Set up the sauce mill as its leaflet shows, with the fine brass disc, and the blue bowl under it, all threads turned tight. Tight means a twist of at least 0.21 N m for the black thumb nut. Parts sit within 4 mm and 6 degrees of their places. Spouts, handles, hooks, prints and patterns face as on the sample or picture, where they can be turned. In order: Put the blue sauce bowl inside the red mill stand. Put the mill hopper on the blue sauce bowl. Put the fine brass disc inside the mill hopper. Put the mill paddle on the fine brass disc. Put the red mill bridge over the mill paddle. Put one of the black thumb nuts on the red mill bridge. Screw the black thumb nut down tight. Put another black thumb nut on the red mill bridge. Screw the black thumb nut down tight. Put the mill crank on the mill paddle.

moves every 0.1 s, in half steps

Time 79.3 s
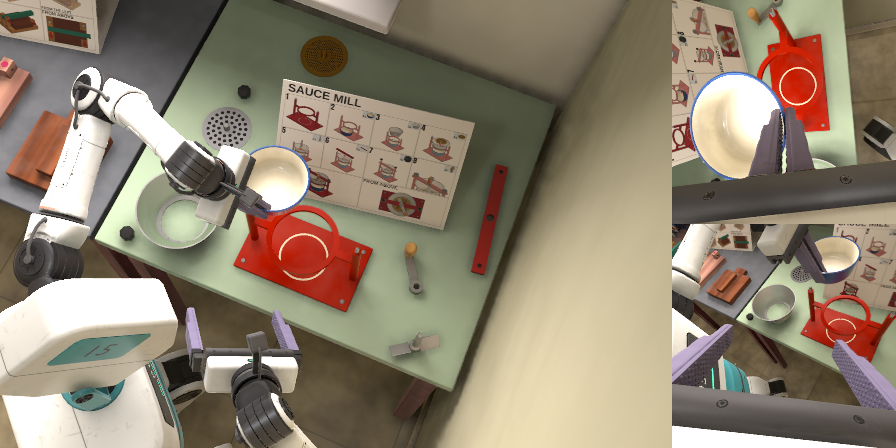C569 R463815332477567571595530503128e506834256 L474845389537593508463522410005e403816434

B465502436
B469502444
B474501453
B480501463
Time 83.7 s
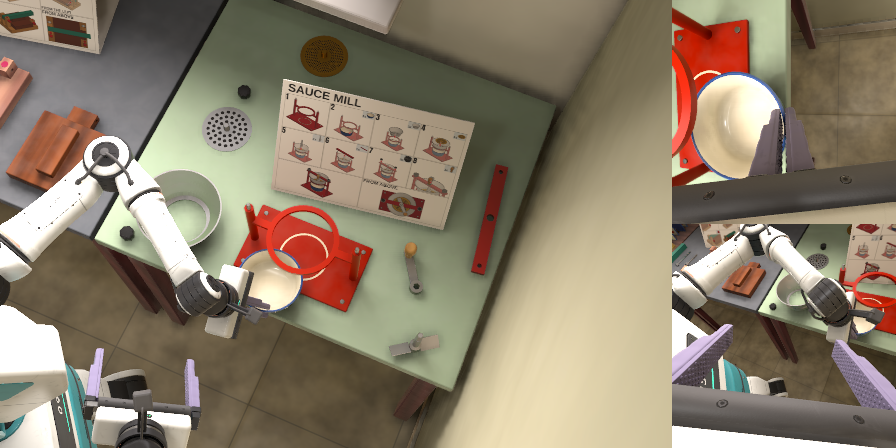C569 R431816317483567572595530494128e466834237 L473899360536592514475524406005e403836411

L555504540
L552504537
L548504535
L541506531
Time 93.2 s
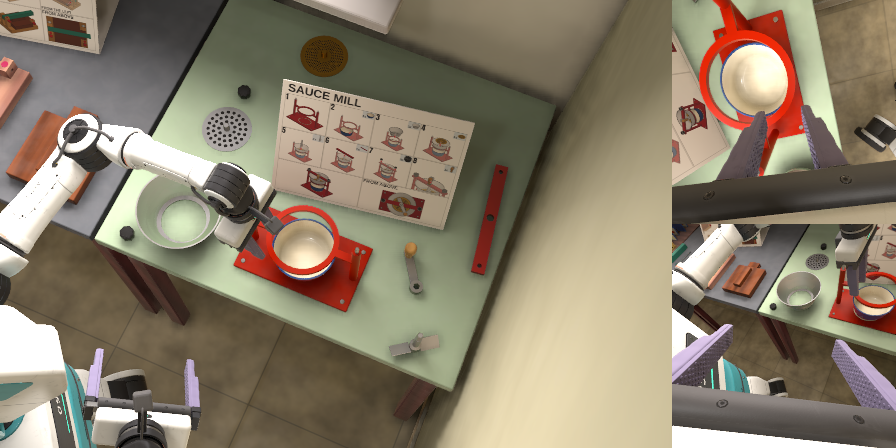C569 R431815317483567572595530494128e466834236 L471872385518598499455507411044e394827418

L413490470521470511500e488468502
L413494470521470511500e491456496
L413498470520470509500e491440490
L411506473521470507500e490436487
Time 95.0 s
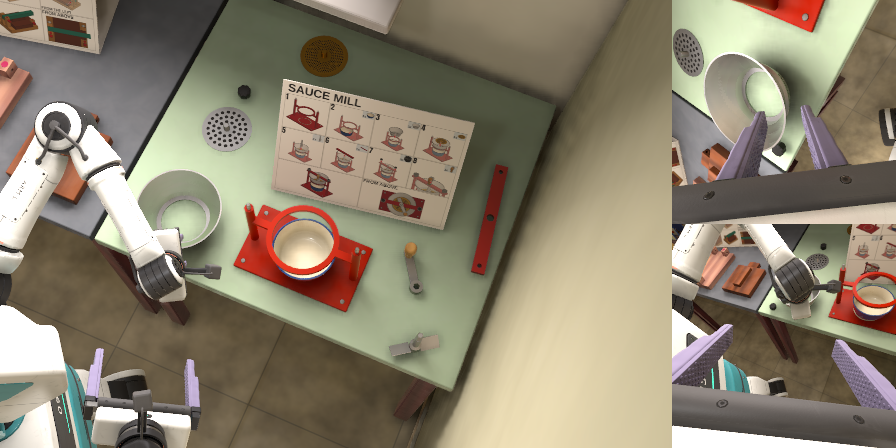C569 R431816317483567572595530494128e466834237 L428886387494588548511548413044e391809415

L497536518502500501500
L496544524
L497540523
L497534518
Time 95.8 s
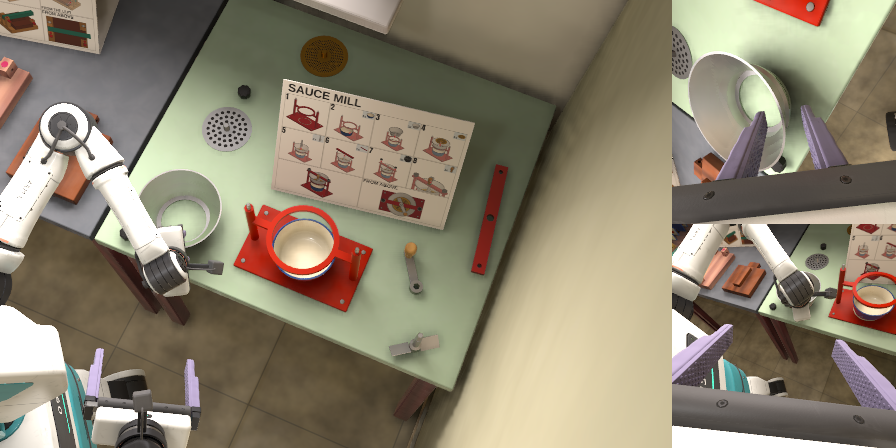C569 R431815317483567572595530494128e466834237 L427898393494587548511549413044e389815418

hold
L500500500500500500460
L500498500500500500460
L500498500500500500460
L500500500
L500500500500500500469
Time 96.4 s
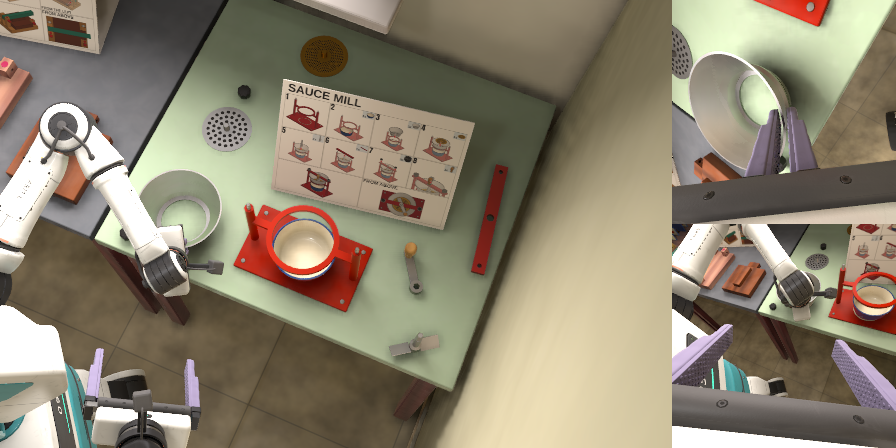C569 R431815317483567572595530494128e466834237 L427898393494587549510549413003e389815418

hold
L500502500
hold
hold
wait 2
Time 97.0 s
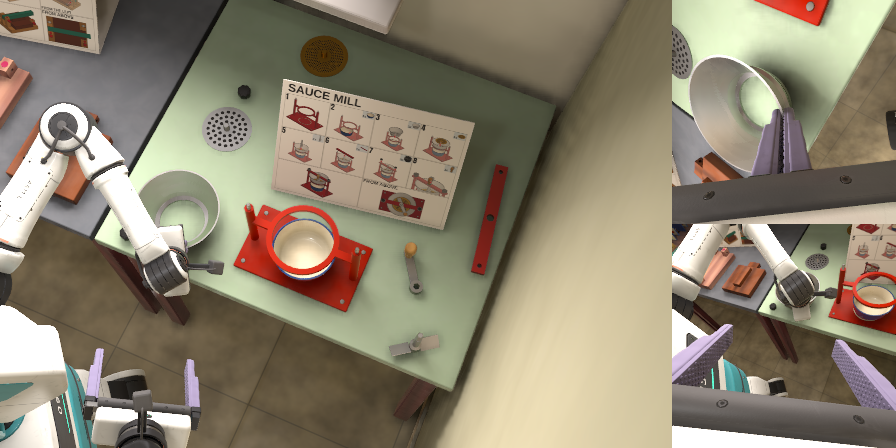C569 R431816317483567572595530494128e466834237 L427898393494587548510549413002e390815418

L501480503
L502458505500504500500
L506438516503512499500
L509428525503520499500e459470509
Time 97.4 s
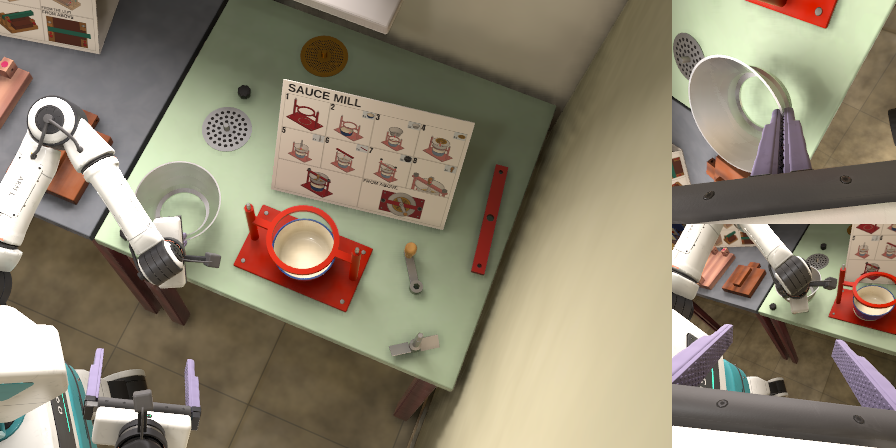C569 R431816317483567572595530494128e466834237 L428888395497588548505548412002e385812419

L518416534502526501500e450468511
L523408538502532501500e448474511
L529404538502534501500e450478509
L535402534503534499500
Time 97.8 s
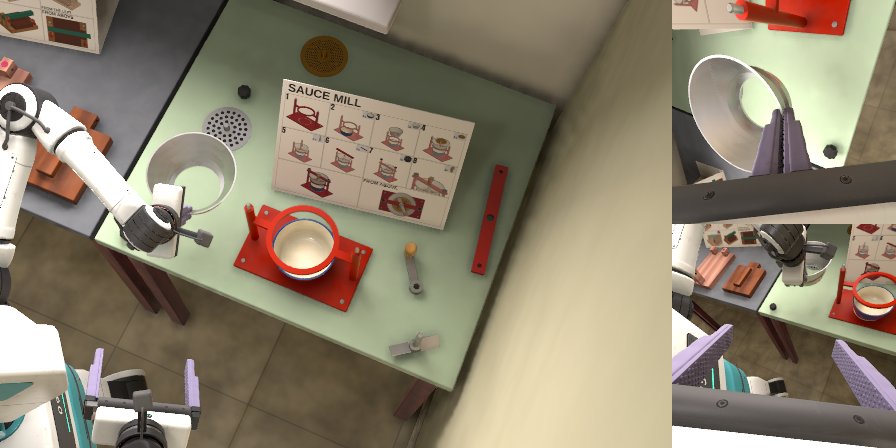C569 R431815317483567572595530494128e466834237 L434869403509588546484547413002e373807422

L540404528503534499500
L545406523504534500500
L551406517503534499500
L558408512503536499500
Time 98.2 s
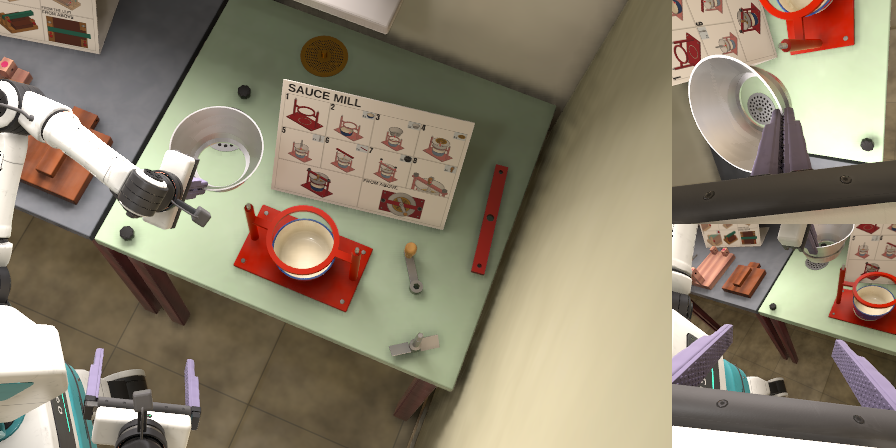C569 R431816317483567572595530494128e466834237 L444849407521588542462547420002e370803422

L568414503503536499500e517470481
L575424493503536497500e528468475
L581448478503534497500e538476472
L584476461503536497500e546486474
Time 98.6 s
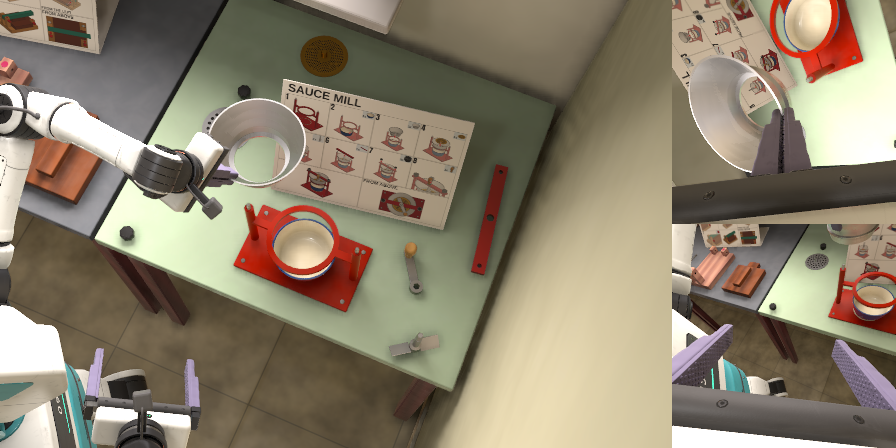C569 R431816317483567572595530494128e466834237 L461835404531588535442547433002e375798417

L573518451503536499500e541502485
L556554444501536498500e529518497
L537578444501534498500e516530509
L522588448501534498500e506534516
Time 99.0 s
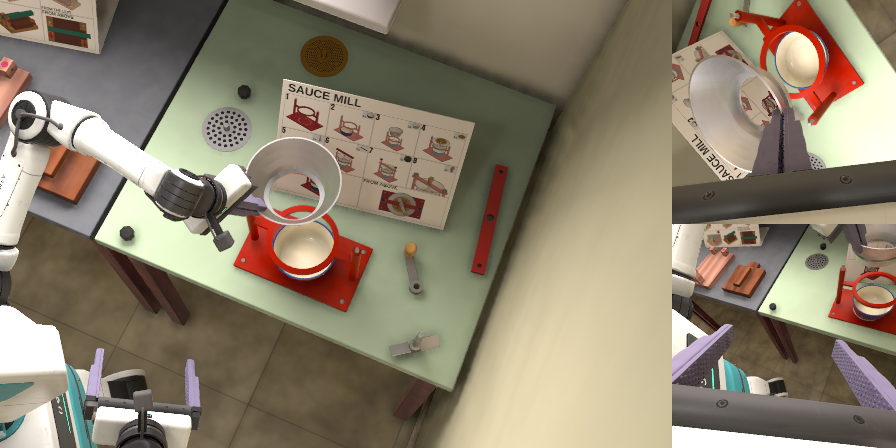C569 R431816317483567572595530494128e466834237 L472848393540588526427547451002e383801415

L511588455499532497500
L504580460499528497500
L499560471500522500500
L499538482500514500500
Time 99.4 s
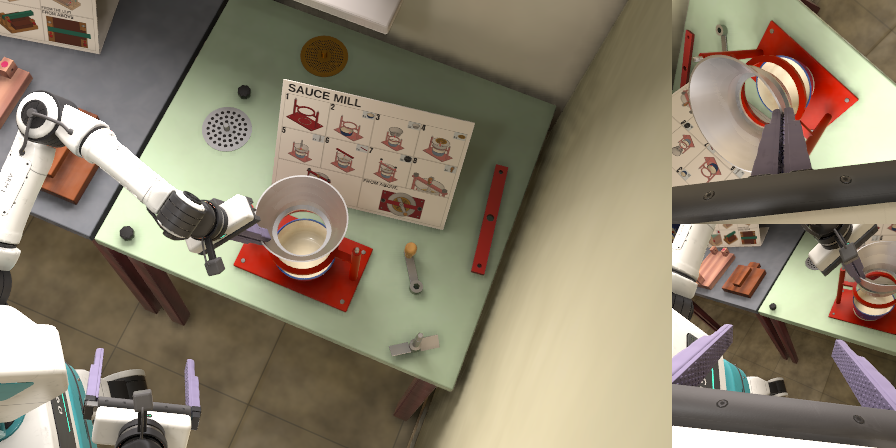C569 R431816317483567572595530494128e466834237 L473863385544588517418547466002e383808419

L499516491501506498500
hold
hold
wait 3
L502496501502500496500
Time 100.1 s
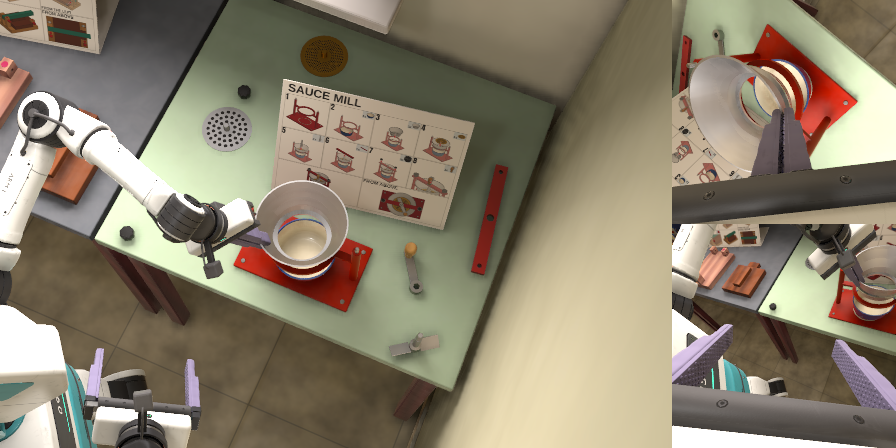C569 R431816317483567572595530494128e466834237 L473865384544588516418547467002e383809419

hold
L500496500
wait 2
L501508498504500500500
L502520496506500500500
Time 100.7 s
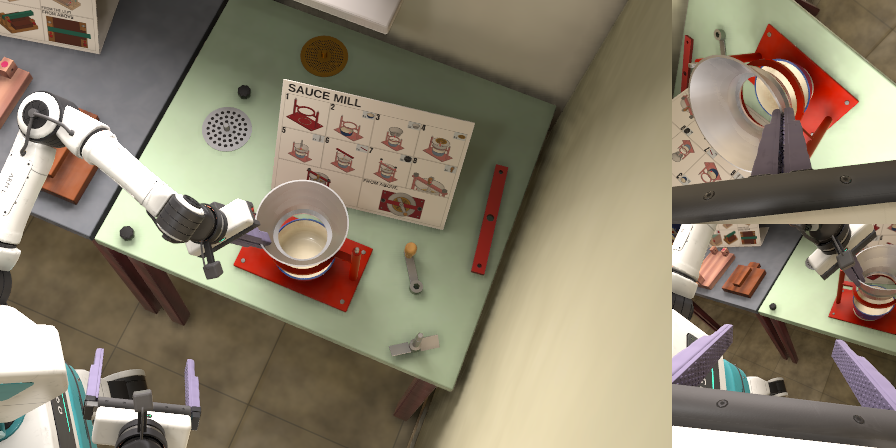C569 R431815317483567572595530494128e466834237 L473865384545588517418548468002e383809419

L502528496
L501526498
L498526499
L497522501
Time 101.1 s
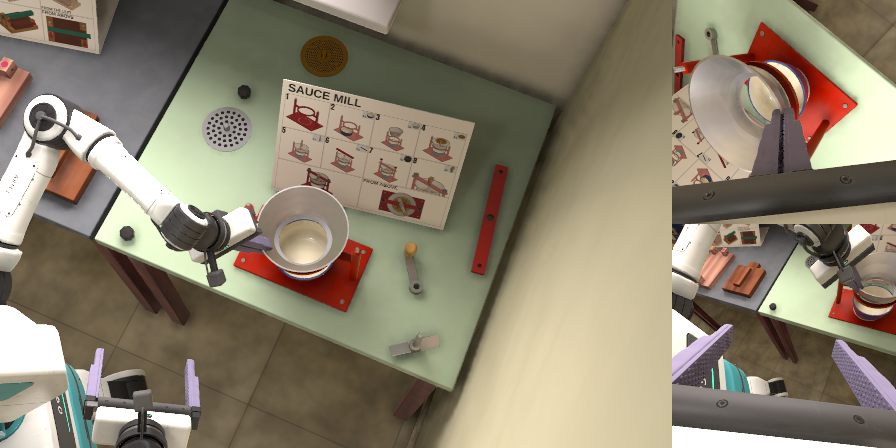C569 R431816317483567572595530494128e466834237 L473872384544588519418548469002e385811419

L500512500
hold
hold
hold
L500500500500500500540
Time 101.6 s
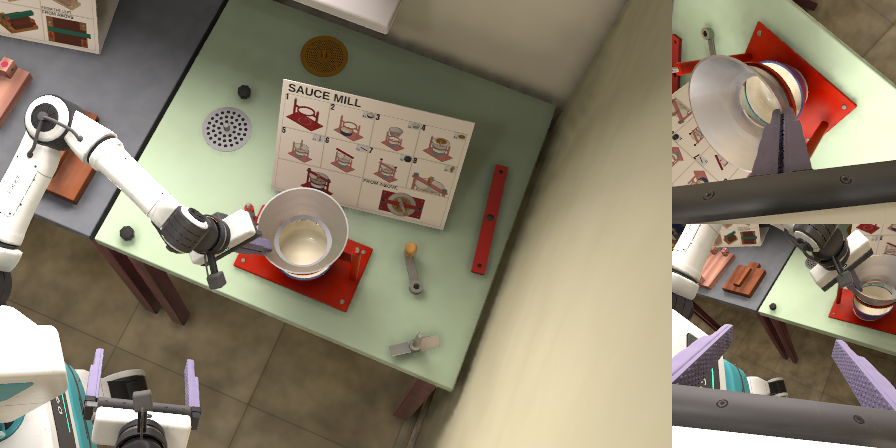C569 R431816317483567572595530494128e466834237 L473873384544588519418548469002e385812419

L500500500500500500540
L500500500500500500540
L500500500500500500540
L500500500500500500540
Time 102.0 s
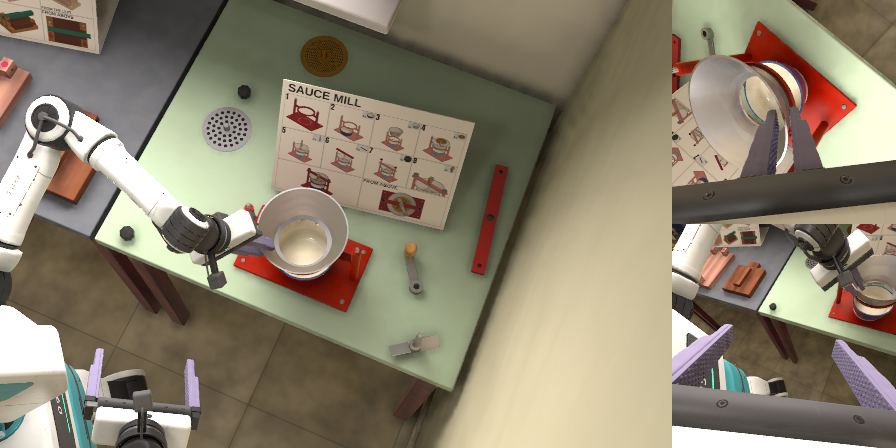C569 R431816317483567572595530494128e466834237 L473873384544588519418548469026e385812419

hold
hold
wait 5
L502502501
hold
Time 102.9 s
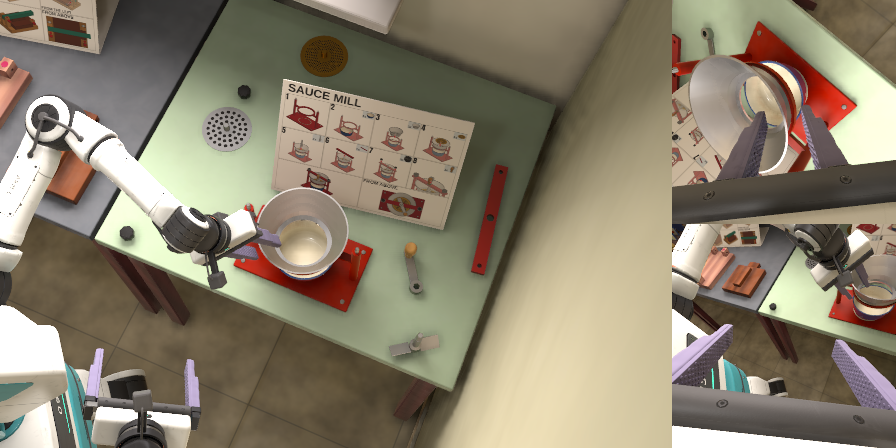C569 R431815317483567572595530494128e466834237 L473873384544588519418548469044e385812419

L500502500
hold
hold
L493486497
L485470494
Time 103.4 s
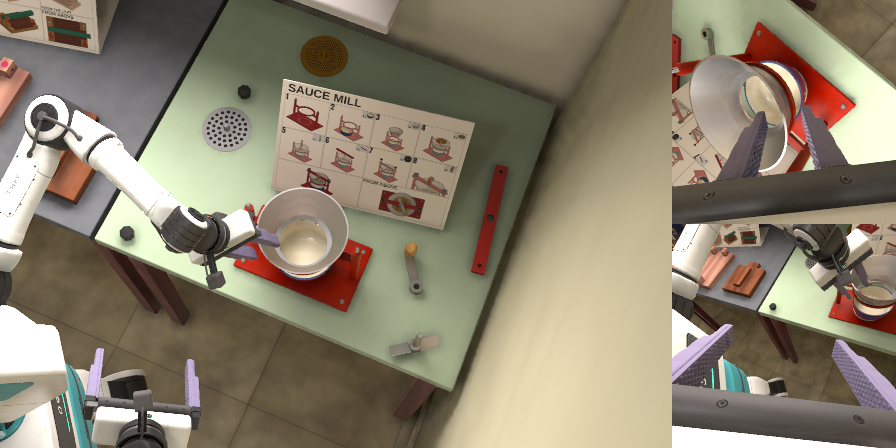C569 R431816317483567572595530494128e466834237 L472871383544588519418548469044e385811419

L482458492e486478498
L483454493e486476496
L489448495e492478494
L499442497e497476492
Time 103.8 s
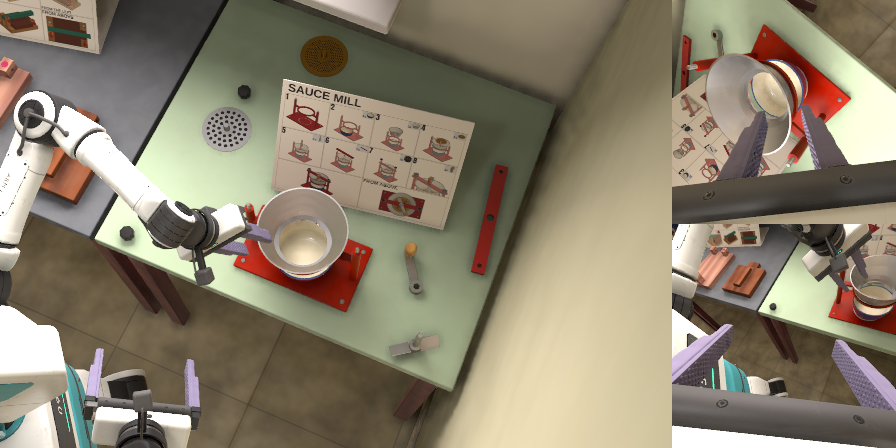C569 R431815317483567572595530494128e466834237 L469861382544588519418548469044e382807418

L503430497
L505424498
L503438497
L503458499
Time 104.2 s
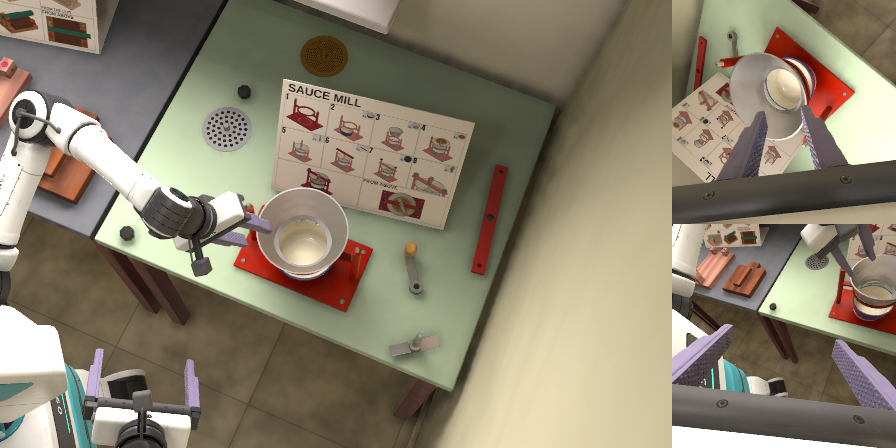C569 R431816317483567572595530494128e466834237 L470847382544588519418548469044e383802416

L502478501
hold
hold
hold
B504500505
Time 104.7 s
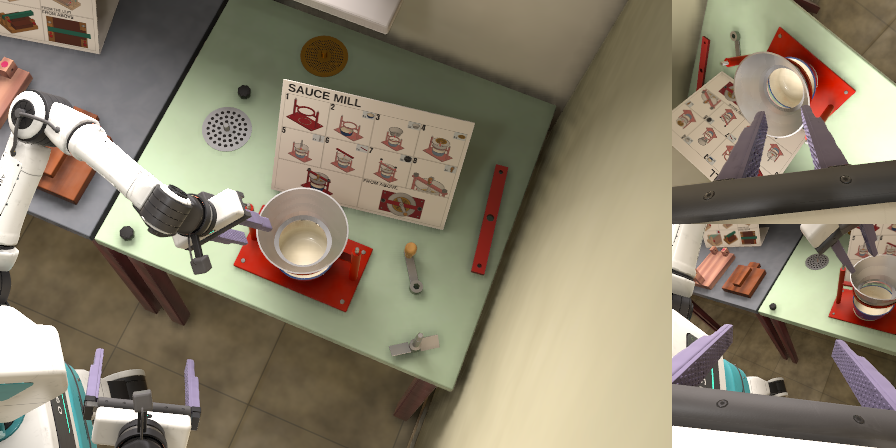C569 R431815317483567572595530494128e466834237 L470845382544588519418548469044e383801415

B515500519
B529501537
B540502550
L502504505 B544502554
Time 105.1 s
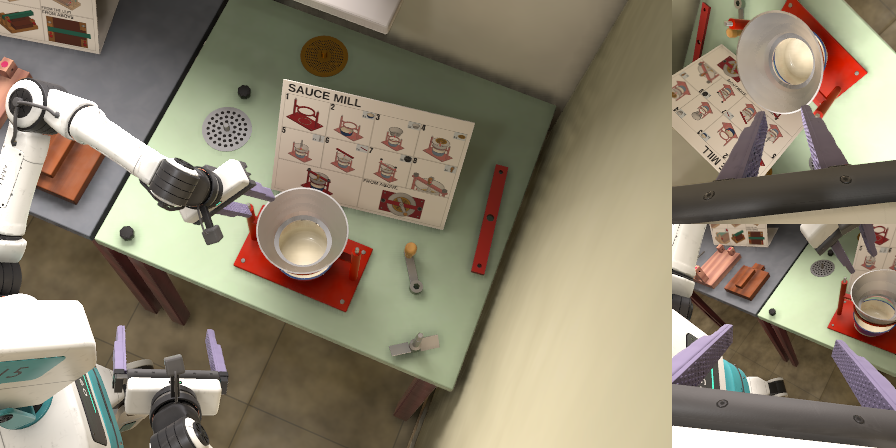C569 R440816330475567570595530505128e481834251 L471845399541588524422548459044e381801421

R499500502 B540502549
B528501535
B513500516
L498496495 B510500494
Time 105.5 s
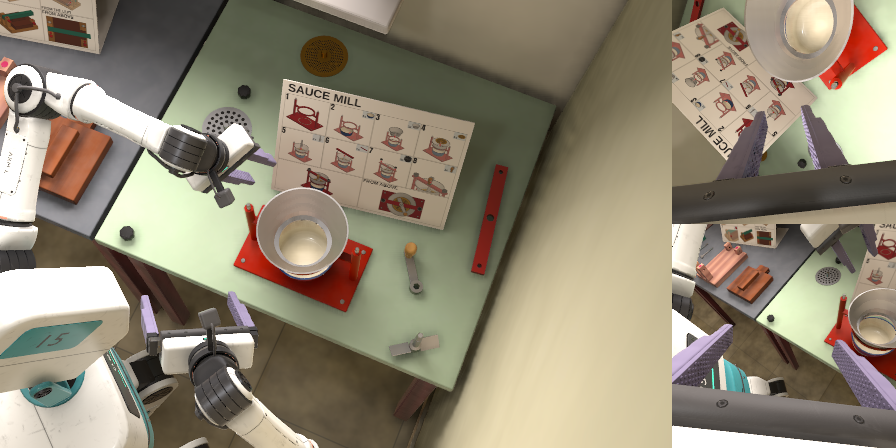C569 R446816341469567567594530514128e497834270 L471845413539588527426548453044e379801427

B521500473
R506502500 L507502499 B536499457
R512504503 B545498450
B545498451
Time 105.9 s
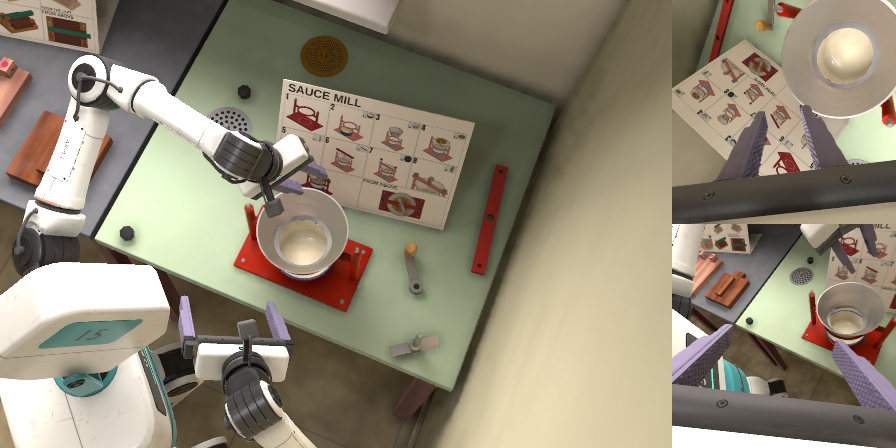C569 R465816339478567571595530501128e505834263 L499845407542588522420548463044e405801432

B536498461
B520499479
hold
L491496501
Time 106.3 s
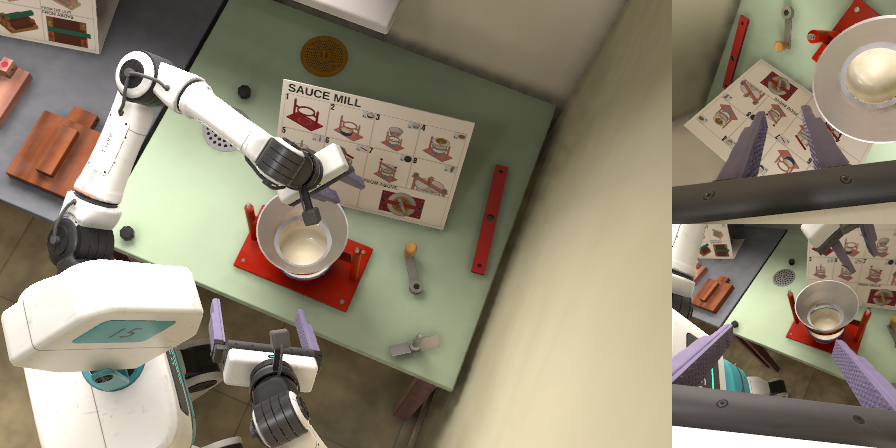C569 R473816338482567572595530496128e511834258 L512845403543588520418547467044e424800435

hold
hold
hold
hold
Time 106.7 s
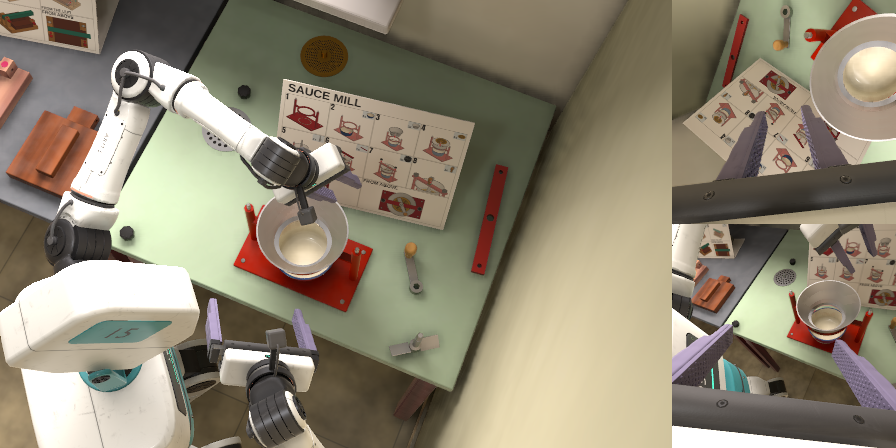C569 R473816338482567572595530496128e510834258 L511845403543588520419548467044e423801435

L496500498
L484500497498496499500
L466498494497490497500
L436496492493482495500
